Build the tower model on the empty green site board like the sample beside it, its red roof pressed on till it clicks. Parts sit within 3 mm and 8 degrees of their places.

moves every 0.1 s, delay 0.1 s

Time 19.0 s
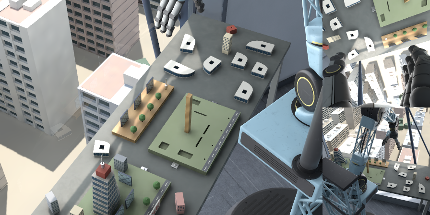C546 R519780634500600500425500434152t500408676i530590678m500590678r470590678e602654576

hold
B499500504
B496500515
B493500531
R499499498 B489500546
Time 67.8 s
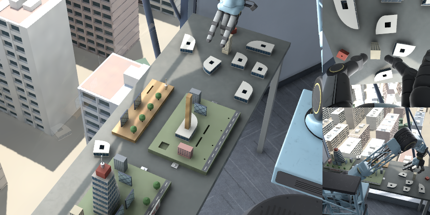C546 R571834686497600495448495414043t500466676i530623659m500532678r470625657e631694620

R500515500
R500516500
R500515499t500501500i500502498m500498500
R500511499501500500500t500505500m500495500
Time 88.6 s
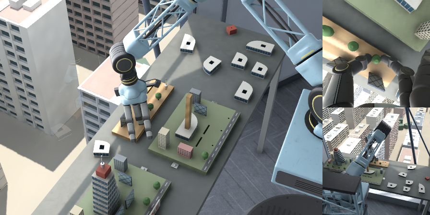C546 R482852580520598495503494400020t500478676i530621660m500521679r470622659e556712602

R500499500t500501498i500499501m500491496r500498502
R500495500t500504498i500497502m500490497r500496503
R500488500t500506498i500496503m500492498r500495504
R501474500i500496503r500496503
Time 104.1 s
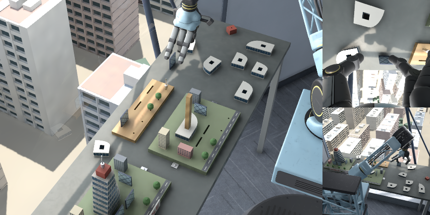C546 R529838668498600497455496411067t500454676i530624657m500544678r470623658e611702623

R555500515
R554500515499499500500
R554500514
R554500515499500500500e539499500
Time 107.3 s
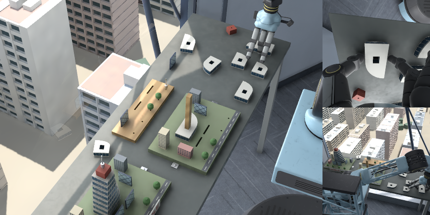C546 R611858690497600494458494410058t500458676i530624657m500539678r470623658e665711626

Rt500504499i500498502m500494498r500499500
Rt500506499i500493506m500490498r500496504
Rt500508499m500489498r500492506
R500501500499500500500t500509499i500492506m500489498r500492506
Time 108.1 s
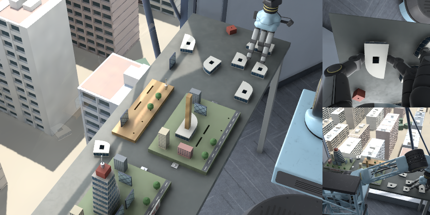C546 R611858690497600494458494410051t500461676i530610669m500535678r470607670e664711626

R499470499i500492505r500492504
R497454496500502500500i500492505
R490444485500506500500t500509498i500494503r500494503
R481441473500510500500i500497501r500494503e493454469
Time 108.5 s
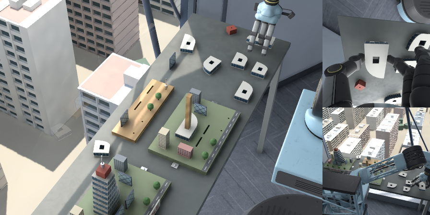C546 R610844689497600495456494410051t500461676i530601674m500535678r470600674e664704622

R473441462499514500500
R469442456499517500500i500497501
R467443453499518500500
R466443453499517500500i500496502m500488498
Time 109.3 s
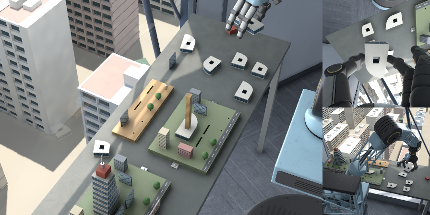C546 R586800654495600497421494439051t500461676i530595676m500536678r470595676e649665586

R465492451498518500500
R465498451499518500500
R465499450499518501500
R465500451499518501500
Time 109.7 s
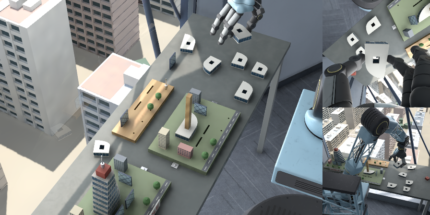C546 R572796634494600498408494462051t500461676i530595676m500536678r470595676e639656571

R466500452499518501500
R466500451499518500500
R465500451499518500500
R465500452500518500500e484494479
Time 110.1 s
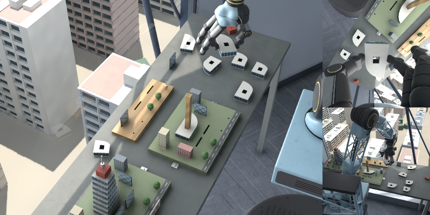C546 R558796614493600499401493486051t500461676i530595677m500536678r470595676e630651560

R465500451500518501500
R466499451500518501500
R466500451499518501500
R465500452499518501500
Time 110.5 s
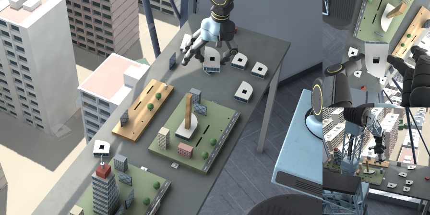C546 R543796594493600502401493512051t500461676i530595677m500536678r470595676e623649551

R467501454499518501500
R468502455499517500500
R471510459499515500500
R476520466500513500500
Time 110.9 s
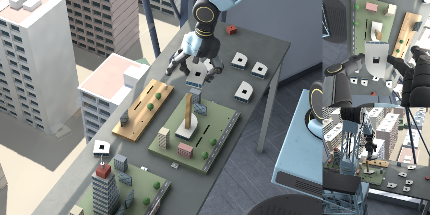C546 R530797575493600503407493536051t500461676i530595677m500536678r470595676e616649547

R484523477500509501500e479508517
R492518489
R498509497
R500503500
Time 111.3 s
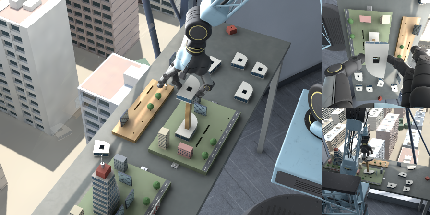C546 R524805567493600504411492546051t500461676i530595677m500536678r470595676e608652552

hold
hold
R501501500500500499500
R501502500501501498500
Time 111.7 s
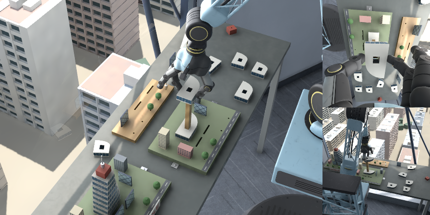C546 R524805567493600503411492546051t500461676i530595677m500536678r470595676e607652553

R500504500
R500505500
R500505500
R500503500
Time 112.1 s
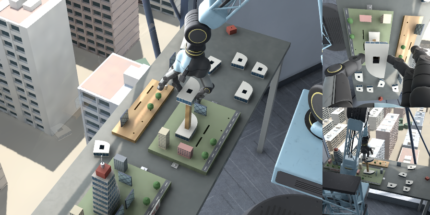C546 R525807567495600504412493546051t500461676i530595677m500536678r470595676e605653554

R500501500
hold
hold
R500502500
R500506500
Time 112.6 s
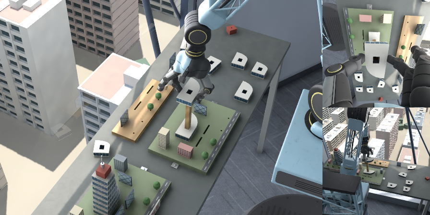C546 R525808567495600504412493546051t500461676i530595677m500536678r470595676e605653554

R500514500
R500520500501499500500
R500525499505499498500e477510509
R500526498510500495500e469511506
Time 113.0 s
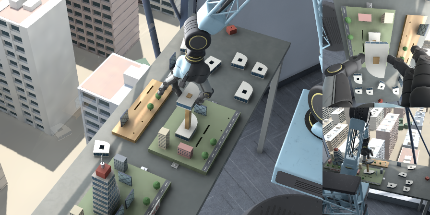C546 R525814567495600505411493546051t500461676i530595677m500536678r470595676e601655557

R500527497514500493500e461514503
R499526497516500492500e457517502
R499526497518500491500e452523505
R499526497519500490500e447529509
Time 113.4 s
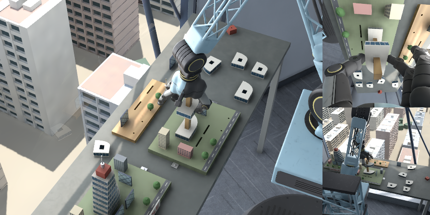C546 R524825566504597523411493545051t500462675i530595677m500536678r470595676e587660559

R499527498518499491500e444533505
R498528498517499492500e444533497
R499528498513499494500e451529488
R500527498508499497500e462524488
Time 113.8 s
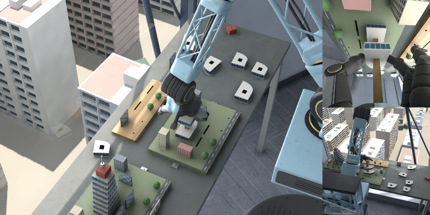C546 R524836566515588545410494543051t500462675i530595677m500536678r470595676e565673561

R500525500
R500524500501500500500t500506499m500489497
R500519500t500503500m500495499
R501512500t500499500m500501500
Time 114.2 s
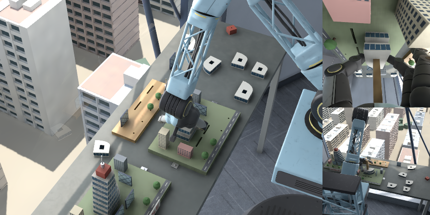C546 R524846566517585549410493542051t500461676i530595677m500536678r470595676e553682559

hold
R500501500m500501500
Rt500499500
Rt500498500m500502500
Rt500493500i500507497m500507500r500507497
Rt500492500i500517491r500517491
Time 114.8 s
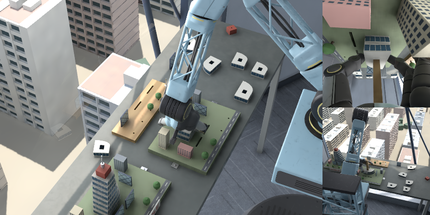C546 R524848566517585549410493542055t500459676i530595677m500538678r470595676e550684559

Rt500495500i500518489r500522486
Rt500499500i500515490r500519487
R501496500i500513490r500512491
R501490500i500511491r500508494
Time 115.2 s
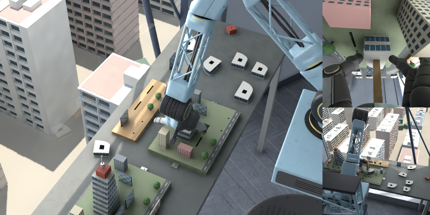C546 R524848566517585549410493542068t500453676i530613666m500544678r470616664e550684559

R500475500
R499459500i500505496m500499500r500502498e532471494
R500447500r500503497e542465491
R500443500e545464488
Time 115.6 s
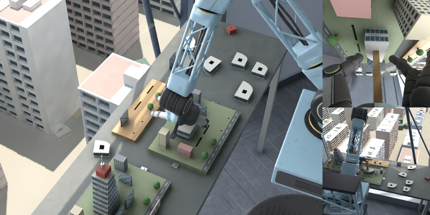C546 R524839566516585549410493542067t500454676i530624658m500544678r470622659e557677557

R499443501e546466485
R498442501500499500500r500504496e547468483
R492445502498494500500
R484449504495487501500t500501500m500499500r500503497
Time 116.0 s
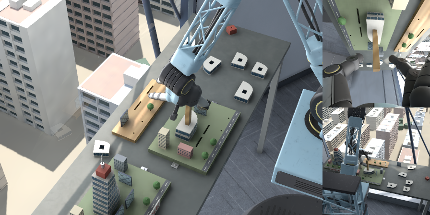C546 R524816566516586549409493541067t500454676i530625657m500544678r470622659e577662551

R473464508492478501500t500502500i500499501m500496499r500502498
R466479510491472502500t500501500i500499500m500499500r500503497
R461492511490469501500r500505496
R460498511489469500500i500501499m500501500e507504525
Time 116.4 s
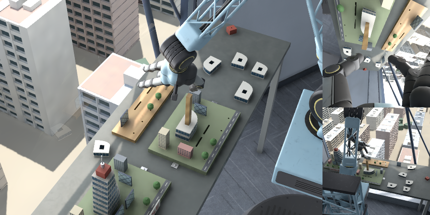C546 R514800568501590544401494515064t500455676i530624657m500542678r470621660e592655548

R460505512488468499500i500503497r500503497e499512538
R460513513488468498500i500503497e492520549
R460526511489469497500i500505496e479527549
R462538510490471496500i500503497e467531541
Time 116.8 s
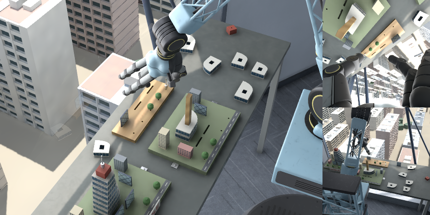C546 R497801572488596526404495472064t500455676i530621661m500542678r470625657e592659561

R463546509491472496500e459534533
R464549509492472495500i500504496e456538529
R464550509493472495500i500503497e453543526
R464550509494473494500e451546520
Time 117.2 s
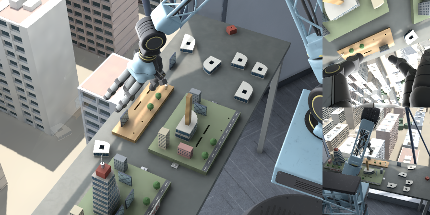C546 R482818576487599509423496437064t500455676i530620661m500542678r470625657e577673576

R464549508495473493500e449547513
R472539506496479494500i500503497e458538504
R482525503498486497500e474524500
R493510501i500503497
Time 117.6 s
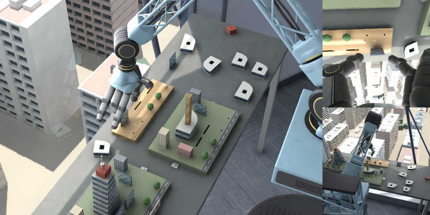C546 R468837579497600497449496414064t500455676i530619662m500542678r470625657e558691582

R498502500500498500500i500506494
hold
R500500500
hold
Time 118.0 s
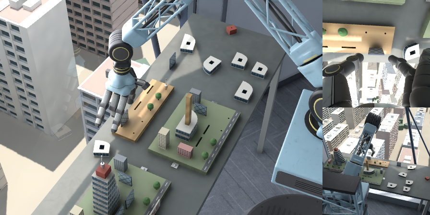C546 R466839579498600497454496411064t500455676i530619662m500542678r470625657e555694583

hold
R500500499
R500502499
R500506499
R500512500
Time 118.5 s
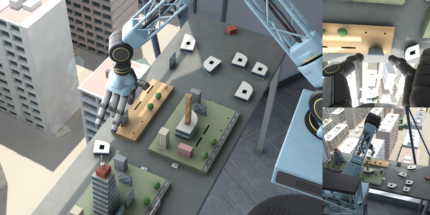C546 R466840579498600497454496411064t500455676i530619662m500542678r470625657e554695583

R500516500
R500517500
R500516500t500501500m500499500
R500511500t500504500m500496500
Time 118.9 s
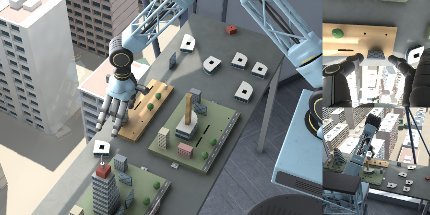C546 R466846579498600497454496411064t500455676i530619662m500542678r470625657e552697583

R500506500t500508500m500492500
R500502500t500511500m500489500
R500501500t500512500m500489500
Rt500503499i500505495m500496499r500499501
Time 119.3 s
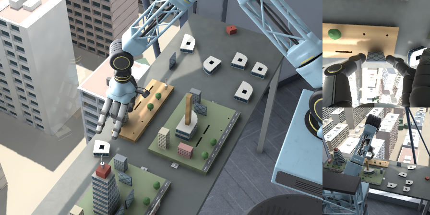C546 R466849579498600497454496411048t500462676i530619662m500534678r470625657e551699583

Rt500504499i500503498m500492498r500494505
Rt500506498i500498502m500488496r500493506
R500496500i500494504m500489497r500492506
R500490500t500508498i500492506m500488497r500492506
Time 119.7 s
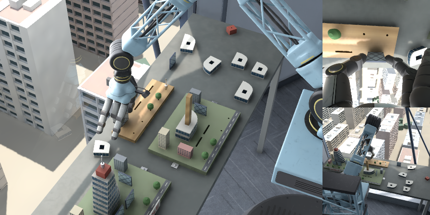C546 R466849579498600497454496411045t500464676i530619662m500532677r470620661e551699583

R502475499500502500500i500492506r500492506
R506461498500504500500i500492505r500492505
R517450494500511500500r500492505e530464491
R530448490500519500500r500492505e537456484
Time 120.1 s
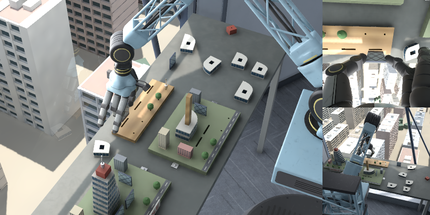C546 R468837578497600497451496413045t500464676i530608670m500532677r470609668e555693582

R538450487500524500500i500494503r500492505e540452476
R541452485500526499500i500493504r500492505
R541456485499526499500i500493504r500492504
R543459485499527499500
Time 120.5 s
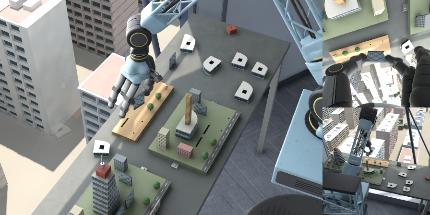C546 R483817573496600499425496434045t500464676i530601674m500532677r470600674e571675572

R544461484499528499500
R547470483500530499500r500498501
R551482482499533498500
R554492481499534498500
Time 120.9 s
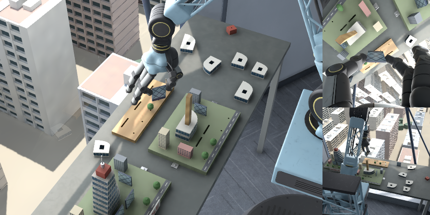C546 R501804566495600500405495469045t500464676i530598675m500532677r470596676e588659557

R553497481499534499500
R553499481500534499500
R552500482500534499500
R544500484499534499500
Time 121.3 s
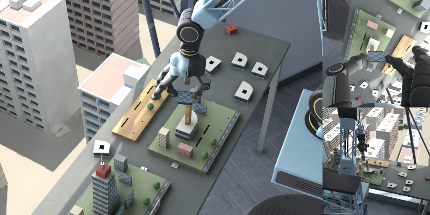C546 R523802559496600501402496518045t500464676i530598676m500532677r470595676e602651542

R532500488499534499500
R517500494500534499500
R506500497500534499500
R501500499500534499500
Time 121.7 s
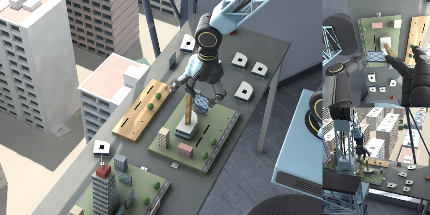C546 R535803555497600503425496566045t500464676i530598676m500532677r470595676e611647532

R499500500499533500500
R499500500500533500500
R500501500500534500500
R500508500500534500500
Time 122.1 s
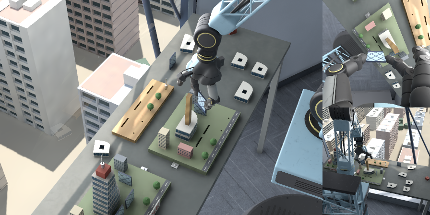C546 R535802554498600503458496591045t500464676i530598676m500532677r470595676e610647532

R499518500500534500500
R499532500500534500500
R500545499500534500500e458513521
R500554500501532500500e449518521
